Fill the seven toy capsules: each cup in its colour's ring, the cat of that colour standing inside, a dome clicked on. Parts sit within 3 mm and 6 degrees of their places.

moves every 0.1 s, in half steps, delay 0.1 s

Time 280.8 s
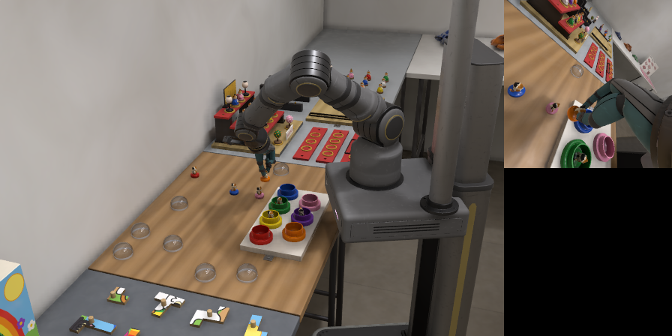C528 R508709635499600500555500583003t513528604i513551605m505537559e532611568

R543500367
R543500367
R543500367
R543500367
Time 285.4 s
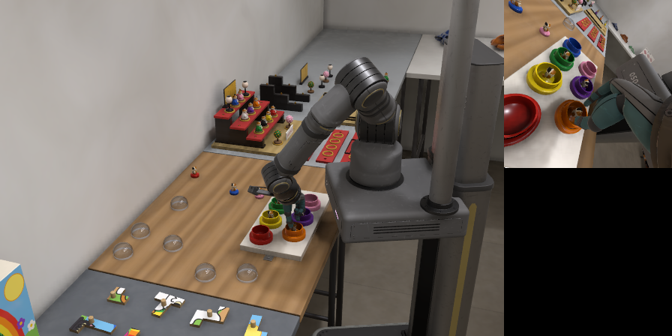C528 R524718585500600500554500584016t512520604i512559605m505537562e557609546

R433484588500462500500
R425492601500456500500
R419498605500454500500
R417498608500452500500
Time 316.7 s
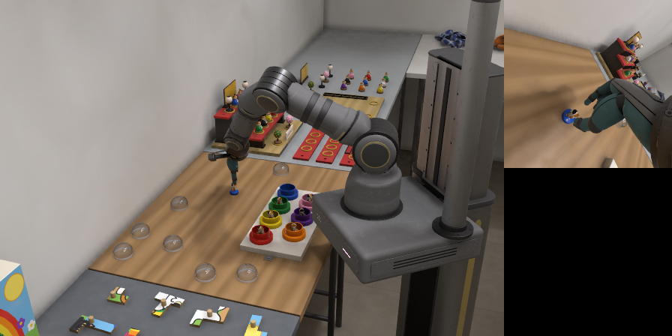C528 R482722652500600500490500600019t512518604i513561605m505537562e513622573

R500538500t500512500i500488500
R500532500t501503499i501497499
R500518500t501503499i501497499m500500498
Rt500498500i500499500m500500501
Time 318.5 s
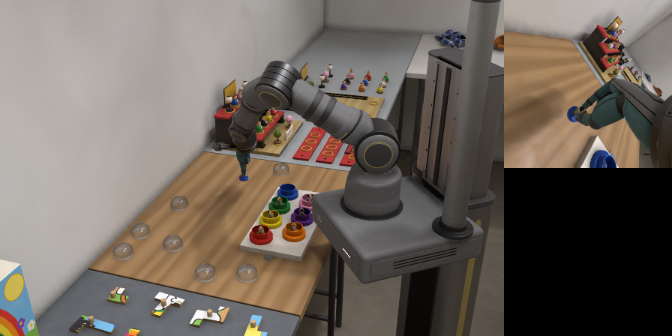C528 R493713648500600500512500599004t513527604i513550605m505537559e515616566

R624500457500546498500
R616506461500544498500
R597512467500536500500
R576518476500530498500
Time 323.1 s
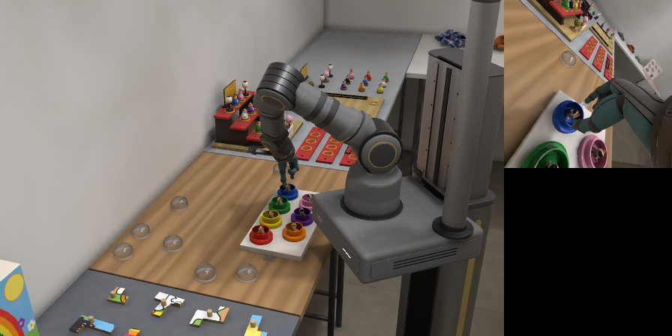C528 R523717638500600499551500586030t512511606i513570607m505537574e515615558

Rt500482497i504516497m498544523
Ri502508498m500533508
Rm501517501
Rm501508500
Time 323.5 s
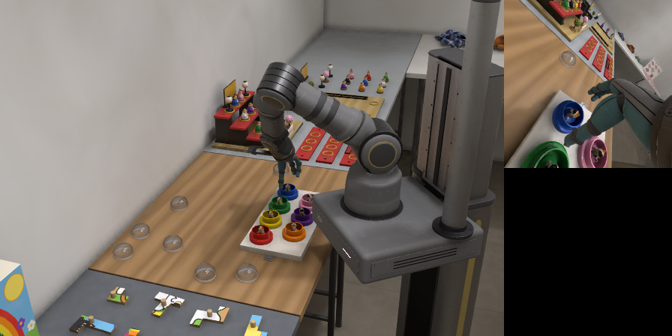C528 R523717638500600499551500586081t512491603i517588604m503582605e515615558

hold
hold
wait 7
R498490518502502500500t500505502i500495501m500495500e504494516
R497484539e506494527
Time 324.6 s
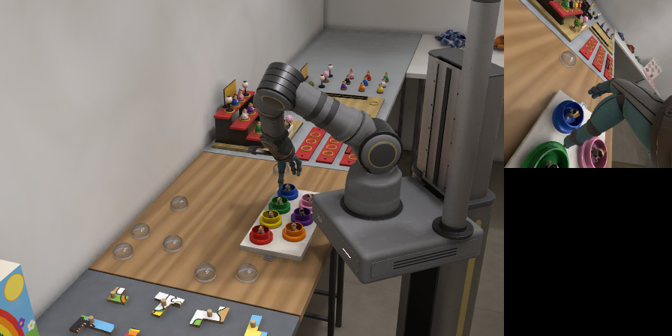C528 R523717638500600500551500586081t512490603i517589604m504589605e515615558

R495480567m500495500
R493486588500502500500t500506501i500497501m500501500
R492490608500504500500t500501500i500499500m500499500
R491496618t500502500i500498500
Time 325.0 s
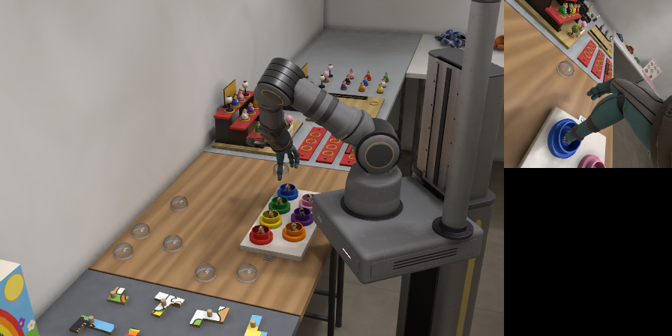C528 R522714649500600500552500586076t513496605i517583605m504585605e516614565

R490500624500504502500t500498500i500501500
R490504624
R491512618502504502500
R494522606
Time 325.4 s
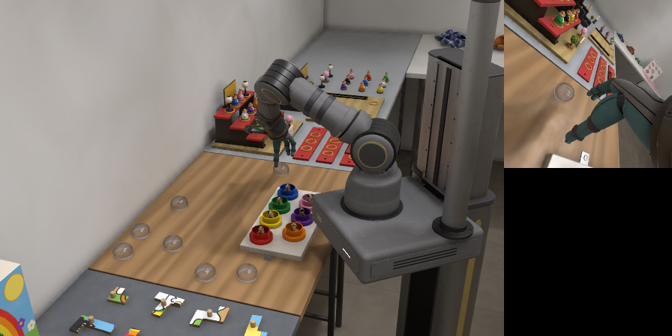C528 R521714670500600500554500584077t513495605i517584605m504584605e517620581

R494536579502502500500
R495544553500502500500
R495534527
R497518510
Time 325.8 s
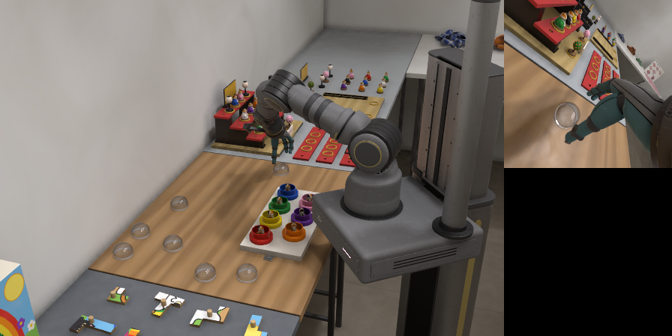C528 R520719683500600500555500584077t513495605i517584605m504584605e518631593

hold
hold
hold
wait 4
R500526500t500504500i500495500m500495500
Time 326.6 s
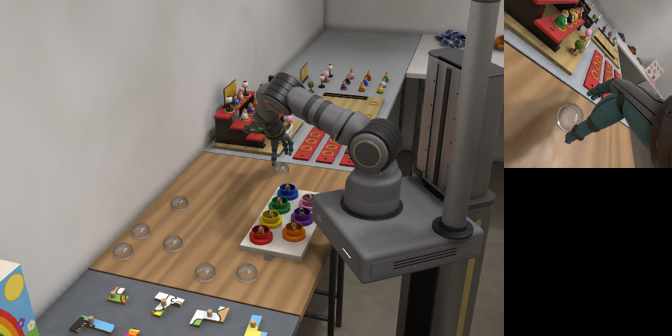C528 R520722684500600500555500583077t513495605i517584605m504584605e519633595

R500552498t500510500i500489500m500489500
R500564498t500510500i500489500m500488500
R500552498t500509499i500490500m500488500
R500530500t500509500i500490500m500490500
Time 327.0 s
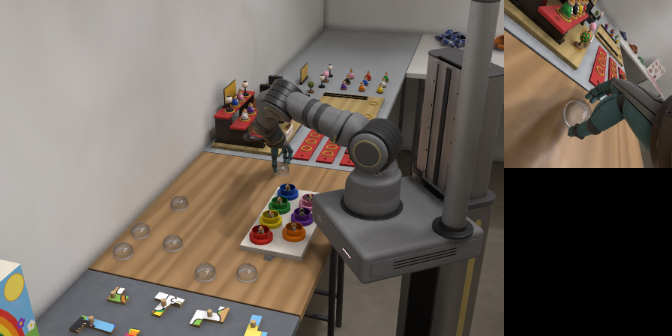C528 R520729684500600500555500583056t513504605i517573606m504573605e518637596

Rt500509500i500496500m500495500
Rt500499500i500501500m499500500
Rt501505500i500498500m500499500
Rt501510499i500494499m500497499
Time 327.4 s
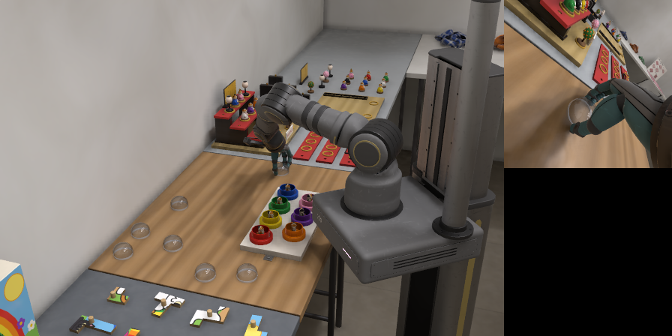C528 R520732684500600500555500583049t513507605i517569606m503568605e518640597

Rt501514499i500492499m500496499
Rm500496499
Rt500514498i500490499m500494499
Rm500493499
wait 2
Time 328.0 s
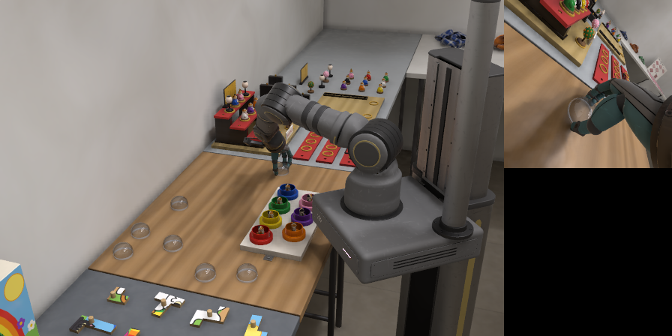C528 R520732684500600500555500583044t513510604i518567605m503567605e518640597

hold
R500480498
R499460496500502500500
R500432486500506500500
R500420470500510500500
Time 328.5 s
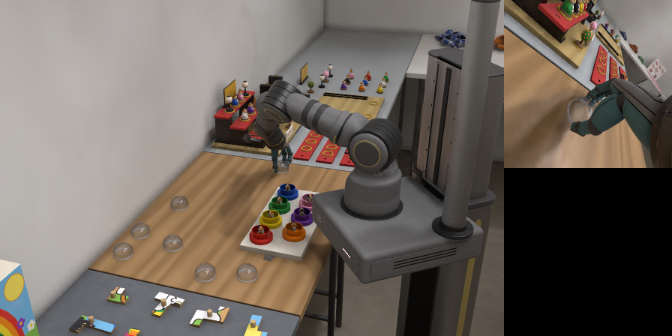C528 R520728684500600500556500583044t513510604i518567605m503566605e518638596

R501420443500512500500
R503432417500512498500
R505454397500512498500
R505474384500512498500
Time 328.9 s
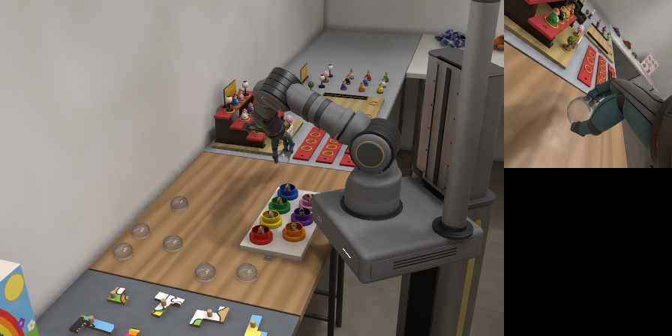C528 R520716674500600500561500579044t513510604i518567605m503566605e516627588

R506490380500514500500
R506498378500514500500
R507504382500514500500
R506508390500512498500
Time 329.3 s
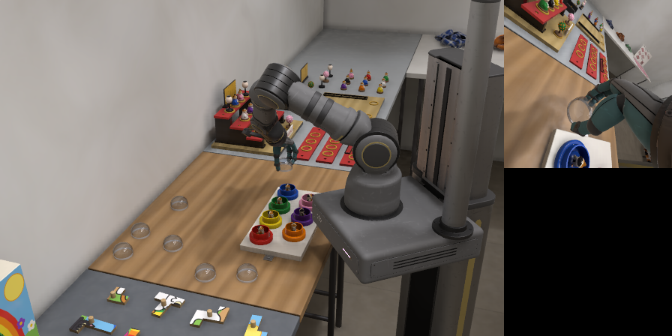C528 R522714654499600501567500574044t513510604i518567605m503566605e514620572

R506514410498510498500
R503518431498508498500
R503514459
hold
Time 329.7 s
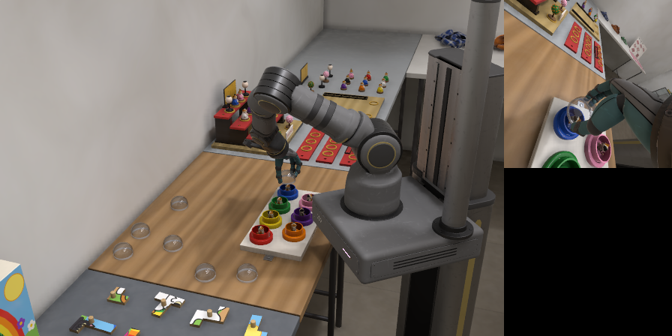C528 R522716640500600500571500571044t513510604i518567605m503566605e513618561

hold
hold
R498500500
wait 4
R496508497511500491500
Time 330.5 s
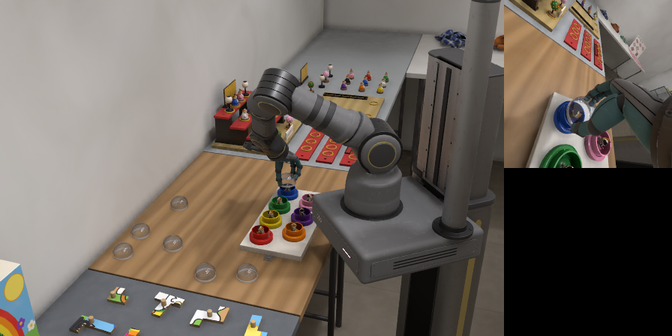C528 R523717638500600500571500570046t512509604i518567605m503566605e513618559

R493516493520500481500m501495499
R491522493520500481500
R496518497
R503512504502500498500
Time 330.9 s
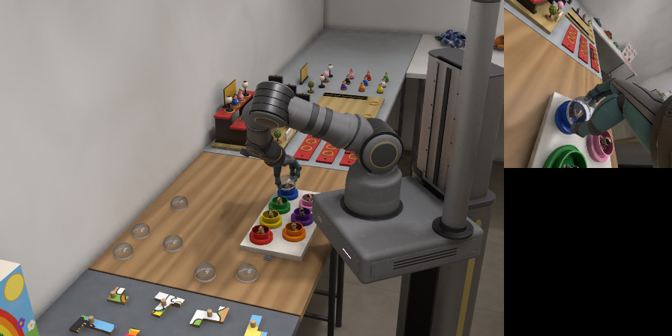C528 R522719637508599508571489570046t512509604i518567605m503566605e509625553

R507508507495500505500
R509506507487500512500
R507508507482500518500
R504508503486500516500
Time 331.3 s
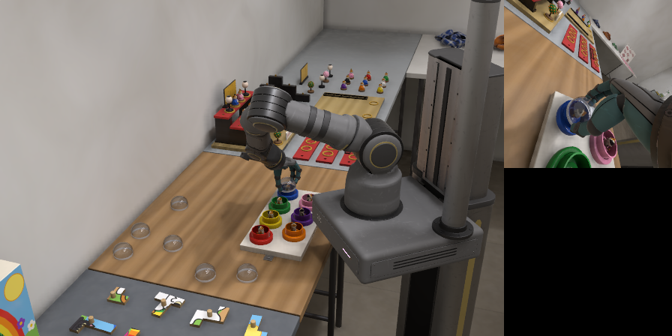C528 R523721638507600507571490570046t512509604i518567605m504566605e509626555

R500506502
R498504498
hold
hold
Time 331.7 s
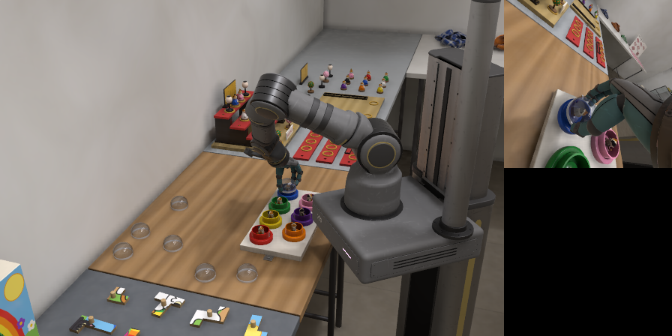C528 R523722638500600501571500570046t512509604i518567605m504567605e511621561

R498510498t501519498i499489499m501494499
R500518498t502528495i499483497m501491498
R500520498t502529494i499482497m501490498
Rt503529494i499482496m500490498
R498516500t502529494
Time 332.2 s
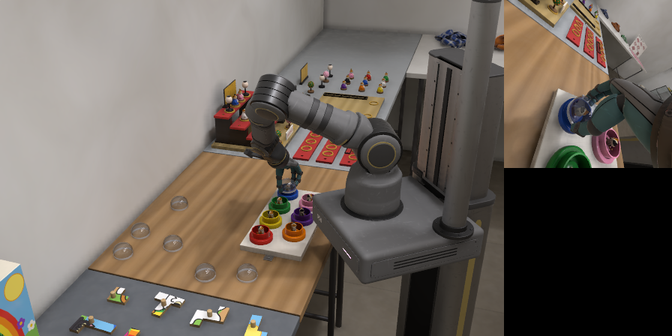C528 R523722638500600501571500570045t512509604i518567605m504566605e511622561

hold
hold
R498518498t503534492i500479496m500489498
R498522498t504537490i500477495m500487497
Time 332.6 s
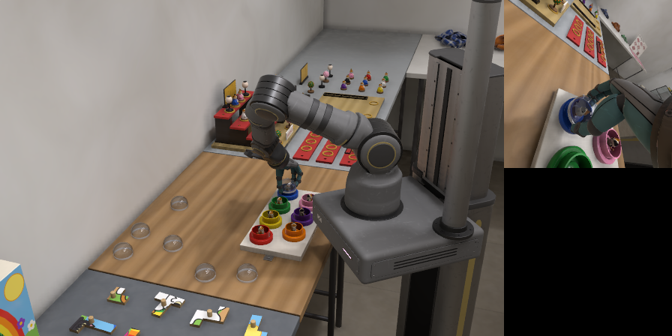C528 R523723638500600501571500570045t512509604i517567605m503566605e511622561

R498522498t504538489
hold
hold
R498504500t504535490i498478495m501488497
R498492500t504533492i498479496m501489498
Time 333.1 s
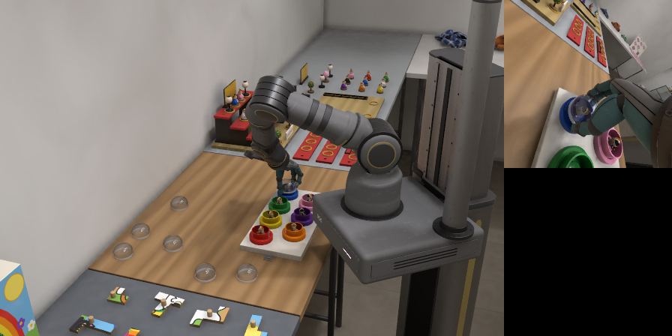C528 R523724638500600501571500570044t511509604i519567605m503566604e510623561

R498490500t504532492i499480496
R498490500t503531493i499480496m501489498
Rt503530493i499481496m501489498
R500494500
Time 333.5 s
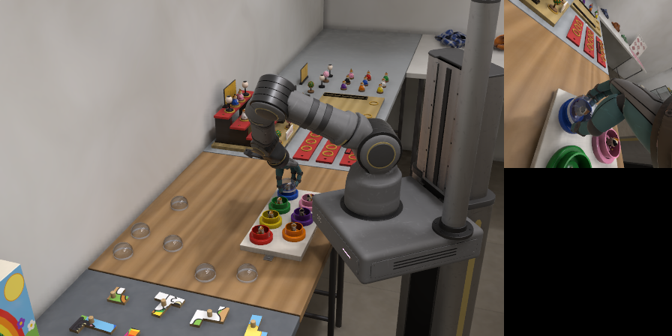C528 R523722638500600501571500570045t512509604i518567605m503566605e511622561

hold
hold
hold
R498504500t502522496i499486498m500492498
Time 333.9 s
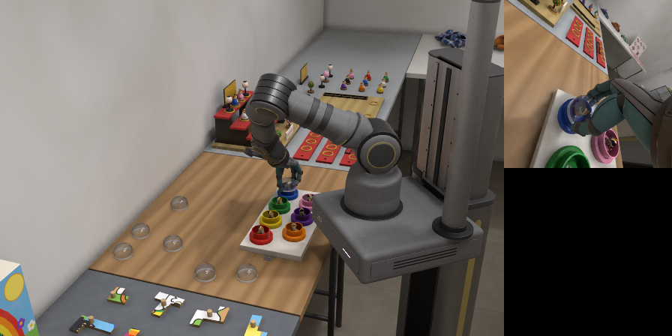C528 R523722638500600501571500570045t512509604i518567605m503566605e511621560

R498508498498500500500t500508500i500495500m500497500
R498510498t500499500i500501500m500501500
Rt500499500i500501500
R498504500t500499500i500502500m500502500
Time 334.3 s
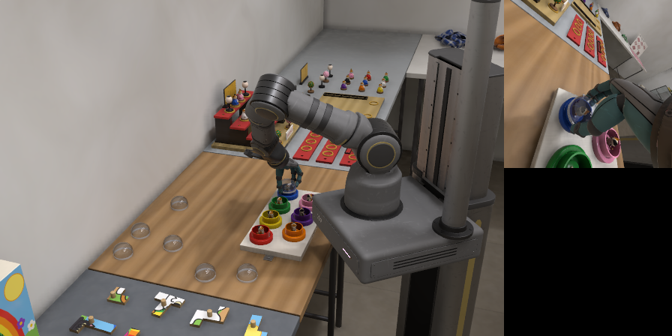C528 R523723638500600500571500570048t511507604i518569605m503568605e511622561

Rt500498500i500502500m500502500
Rt501494500i500505500m500506500
R500498500t501491500i500510500m501511500
R500484500t501489500i500513500m501514500
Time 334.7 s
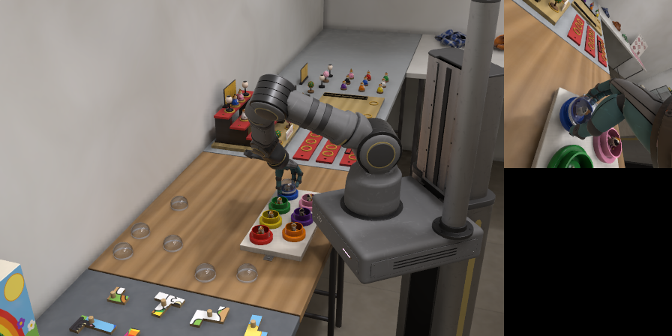C528 R523723638500600500571500570056t512503605i518573605m503572605e511622561

R500466498e513472492
R496442486500496500500t500497500m500505500e525456477
R490430469500492500500i499500500e535444457
R477432434500488500500e541444428
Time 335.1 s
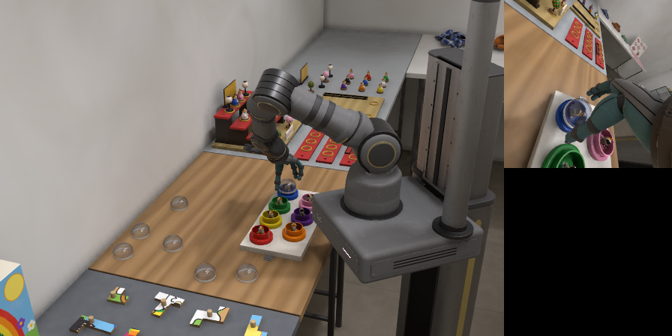C528 R522717637499600500571501571077t512494605i518584605m504584605e512618560

R467446403500484498500e544452407
R458468378500484498500e547464397
R454486369500482498500
R454496367500482500500
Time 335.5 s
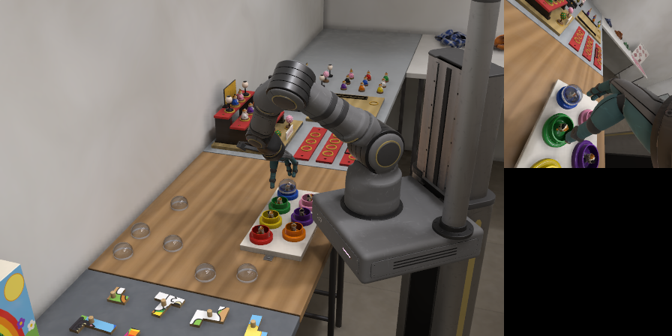C528 R517708621500600500564500577076t512495605i517583605m503584606e520610546

R454500367500482500500
R454500367500482500500
R454500365498484498500
R454500365498484498500
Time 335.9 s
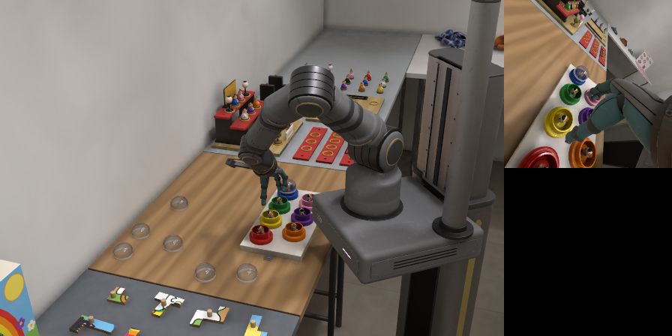C528 R509708599500600501555500583076t512495605i517583605m503584606e529608530

R452500367498482500500
R452500367500482500500
R452500367498482500500
R454504367498482500500
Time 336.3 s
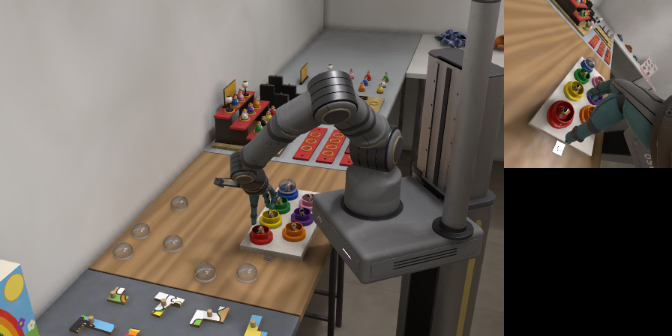C528 R502708576500600501547499588076t512495605i517583605m503584606e538607520

R455514371498482500500
R460534382500484500500
R465554400500484500500
R475566431500488498500
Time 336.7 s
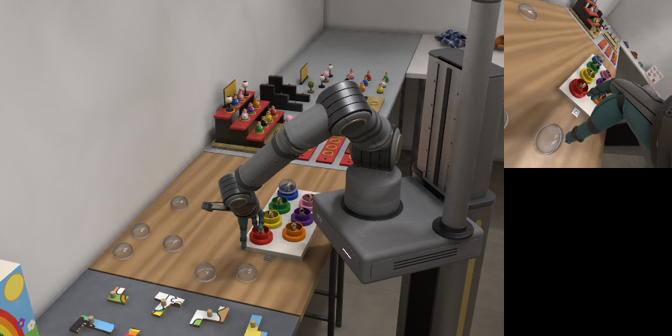C528 R494711554500600501537499593076t512495605i517583605m503584606e543611514

R485566462498490500500
R494548485498494500500
hold
hold
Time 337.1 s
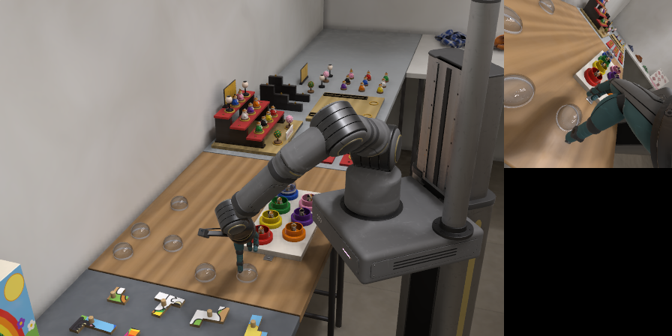C528 R492721547500600501532499595076t512495605i517583605m503584606e540619509

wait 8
R498498502
hold
hold
R498526502t500505500i500495500m500495500
R498552502t500511500i500489500m500489500
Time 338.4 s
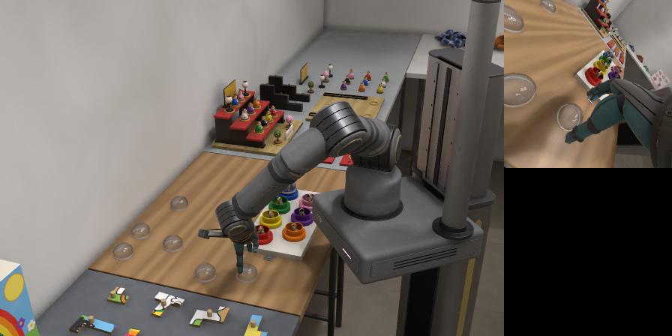C528 R492722547500600500532500595076t512495605i517583605m503584606e540619509

R498564502t500511500i500489500m500489500
R498552502t500510500i500490500m500488500
R500532502t500510500i500491500m500490500
Rt500503500i500499500m500499500
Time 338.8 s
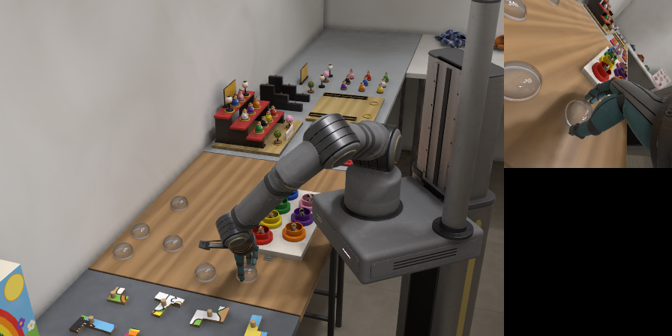C528 R492730547500600500532500595053t512506605i517571606m504572606e536625507

Rt501507499i500496499m500499499
Rt501513499i500494499m500498499
Ri500493499m500496499
Rt500514498i500490499m500494499
Rm500493499
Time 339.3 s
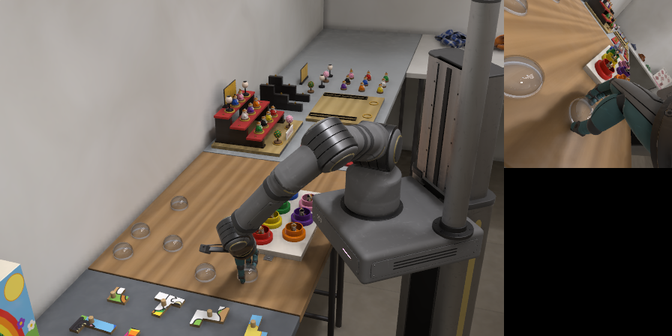C528 R492732547500600500532500595046t513510605i518568605m503569605e536626507

hold
hold
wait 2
R498480502
R499458504
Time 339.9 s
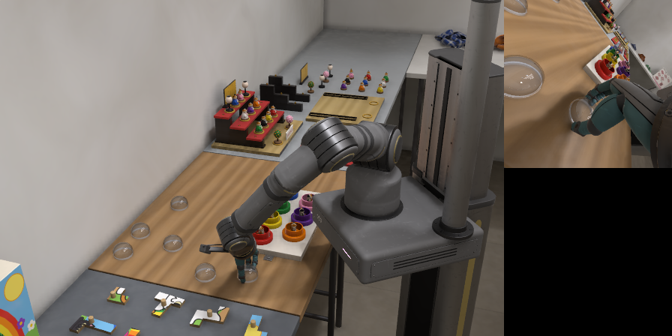C528 R492732547500600500532500595044t512511604i518567605m503567605e536626507

R502432514
R508420527
R513420555
R521432580
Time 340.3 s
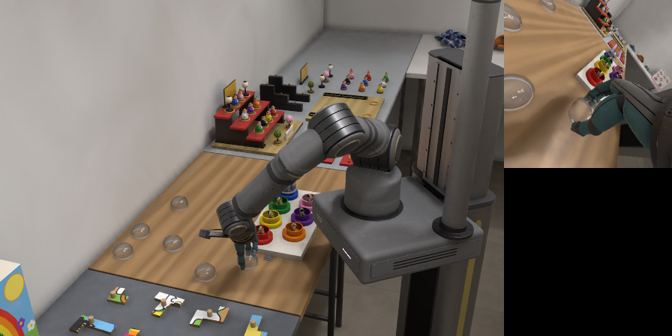C528 R492721550500600500532500595044t512511604i518567605m503567605e539620509

R526456604
R527478613
R527494613
R526504606500498500500
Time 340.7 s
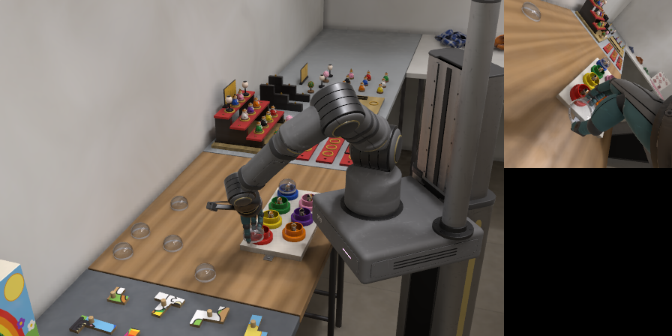C528 R496714567500600500532500595044t512511604i518567605m503567605e540612514

R522514588
R517518566
R509516541
hold
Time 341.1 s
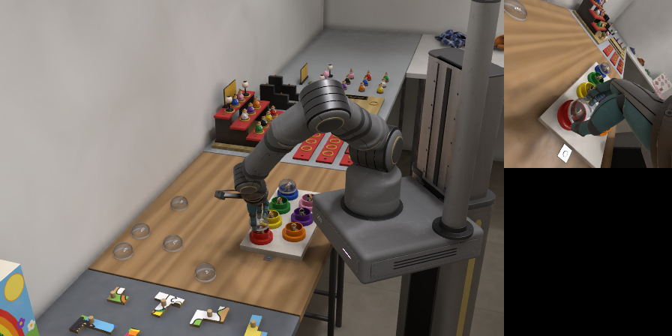C528 R500716581500600499531501595044t512510604i518567605m503567605e534611519

hold
Rt502515498m501495499
hold
hold
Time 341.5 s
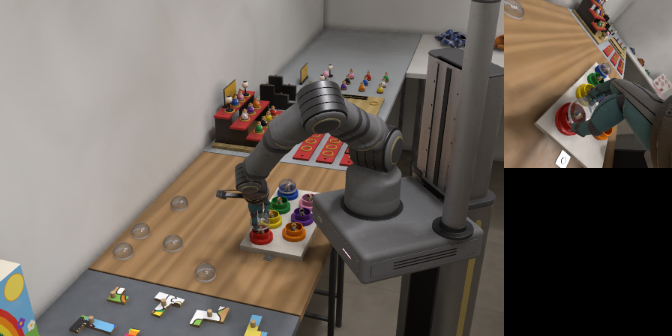C528 R500717582500600500531500595045t513510604i518567605m504568605e533612520

hold
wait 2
R499508494513500494500
R498516488525500491500
R498522488525500491500
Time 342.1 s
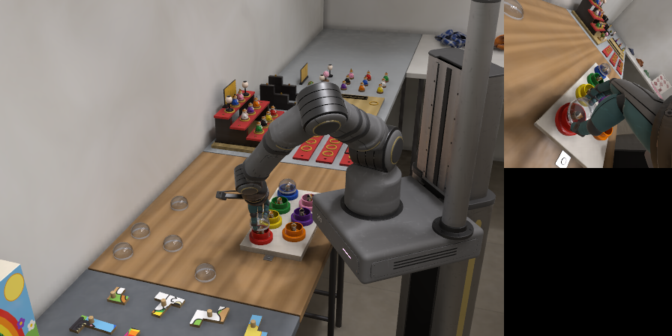C528 R500717582501600503531497595046t513509604i518567605m504568605e533613519

R499520494
R501512504502502500500
R501506510494500503500
R504506512485500506500
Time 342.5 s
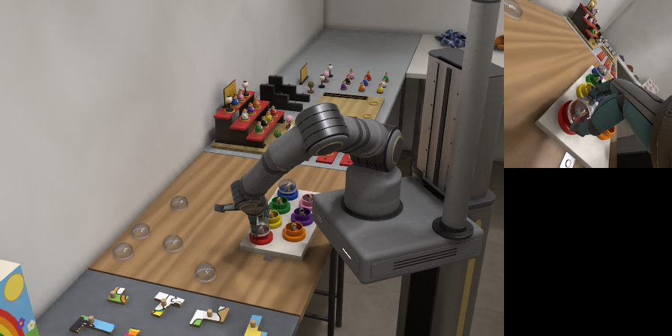C528 R500720581504599511531488594046t513509604i518567605m504568605e533621513

R504508512477500507500
R501508506481500507500
R498506502488500504500
R498504498
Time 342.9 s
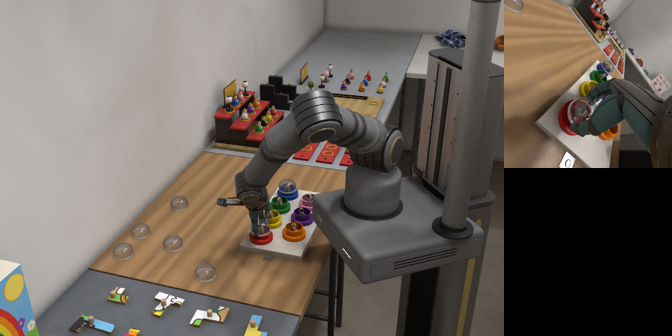C528 R501722582500600501532499595046t513509604i518567605m504568605e530616518

hold
Rt500515498i499491499
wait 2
R500512500t501522497i499486498m500492499
R500520500t502528494i499483497m500490498
R500520500i499482497
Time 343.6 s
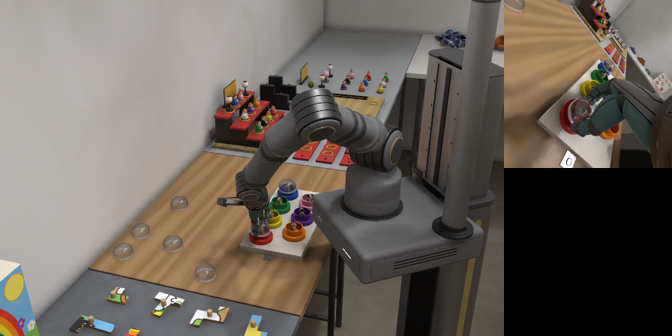C528 R501722582500600500532500595046t513510604i518567605m504568605e530616519

Rt502529494m500489498
hold
hold
hold
R500502500
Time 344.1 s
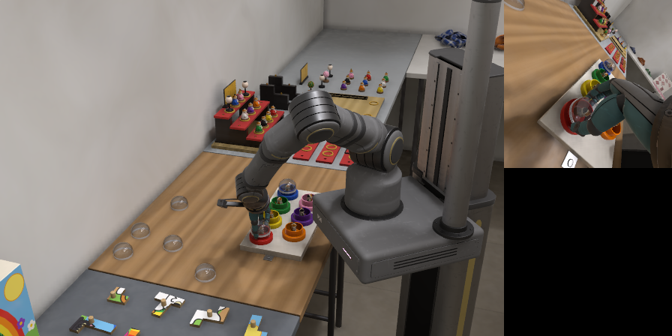C528 R501723582500600500532500595045t513510604i517567605m503567605e529617519

R500494500
R500490500
R500492498
R500492500
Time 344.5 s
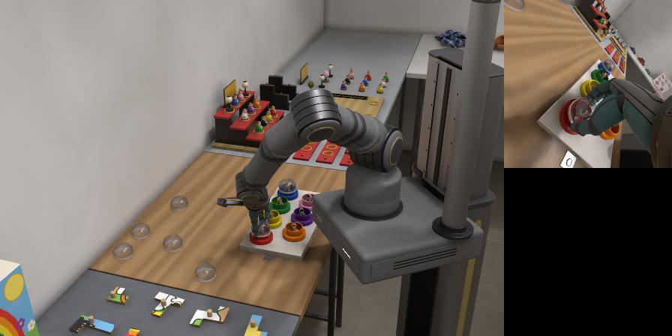C528 R501722582500600500532500595045t513510605i517567605m503567605e530616519

hold
hold
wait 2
R500506500t501515498i500491499m500495499
R500510500t500501500i500499500m500499500
